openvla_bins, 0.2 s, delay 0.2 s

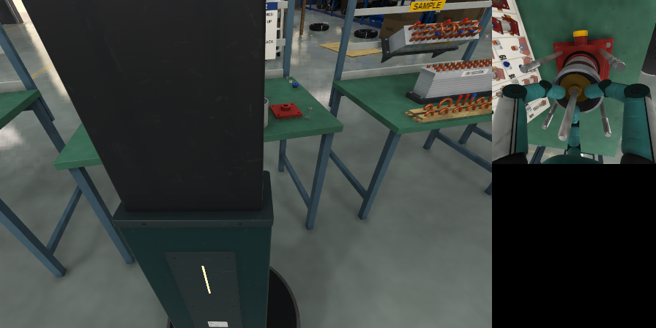R -195 -341 1049, 1 68 73, -39 68 -62, 32, tips 0 -24 136, 23 13 136, -20 12 137. Base. Camera 1328, -3 -79 -62

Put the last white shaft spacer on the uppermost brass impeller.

127 105 109 128 128 128 54 128 128 128 123 126 126 128 128 128 128 128 128
